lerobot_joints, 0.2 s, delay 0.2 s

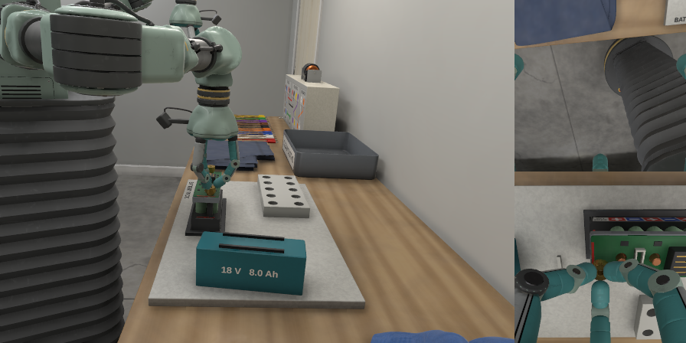R joints 82 83 -83 129 -126 109 156, 332 -397 123, 0 0 -100, 82 58 0, 9, tips 0 -13 144, 11 6 145, -11 6 145. L joints 115 28 -87 102 -108 123 -56, 441 102 330, 0 0 -100, 0 -100 0, 142, tips 0 82 147, 71 -41 147, -71 -41 147. Torso joints 396. Base. Camera 60 -1074 379, 46 83 -30, 88 -47 6
{"right_j1.pos": 81.7, "right_j2.pos": 83.1, "right_j3.pos": -82.9, "right_j4.pos": 129.4, "right_j5.pos": -126.4, "right_j6.pos": 108.9, "right_j7.pos": 155.8, "right_grip.pos": 6, "right_thumb_x.pos": 0.0, "right_thumb_y.pos": -12.6, "right_thumb_z.pos": 144.5, "right_index_x.pos": 11.2, "right_index_y.pos": 5.9, "right_index_z.pos": 144.9, "right_middle_x.pos": -10.7, "right_middle_y.pos": 6.3, "right_middle_z.pos": 144.9, "left_j1.pos": 114.8, "left_j2.pos": 28.2, "left_j3.pos": -87.5, "left_j4.pos": 102.1, "left_j5.pos": -107.9, "left_j6.pos": 122.7, "left_j7.pos": -56.1, "left_grip.pos": 100, "left_thumb_x.pos": 0.0, "left_thumb_y.pos": 82.0, "left_thumb_z.pos": 146.6, "left_index_x.pos": 71.1, "left_index_y.pos": -41.0, "left_index_z.pos": 146.5, "left_middle_x.pos": -71.1, "left_middle_y.pos": -41.0, "left_middle_z.pos": 146.5, "t1.pos": 396.2, "forward.pos": 0.0, "left.pos": 0.0, "turn_left.pos": 0.0}

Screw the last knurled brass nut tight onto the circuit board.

{"right_j1.pos": 83.6, "right_j2.pos": 82.9, "right_j3.pos": -84.8, "right_j4.pos": 129.3, "right_j5.pos": -126.4, "right_j6.pos": 108.8, "right_j7.pos": 97.2, "right_grip.pos": 16, "right_thumb_x.pos": 0.0, "right_thumb_y.pos": -19.1, "right_thumb_z.pos": 146.6, "right_index_x.pos": 16.1, "right_index_y.pos": 9.4, "right_index_z.pos": 146.9, "right_middle_x.pos": -17.4, "right_middle_y.pos": 10.1, "right_middle_z.pos": 146.8, "left_j1.pos": 114.8, "left_j2.pos": 28.2, "left_j3.pos": -87.5, "left_j4.pos": 102.0, "left_j5.pos": -107.9, "left_j6.pos": 122.7, "left_j7.pos": -56.2, "left_grip.pos": 100, "left_thumb_x.pos": 0.0, "left_thumb_y.pos": 82.0, "left_thumb_z.pos": 146.6, "left_index_x.pos": 71.1, "left_index_y.pos": -41.0, "left_index_z.pos": 146.5, "left_middle_x.pos": -71.1, "left_middle_y.pos": -41.0, "left_middle_z.pos": 146.5, "t1.pos": 396.3, "forward.pos": 0.0, "left.pos": 0.1, "turn_left.pos": 0.0}
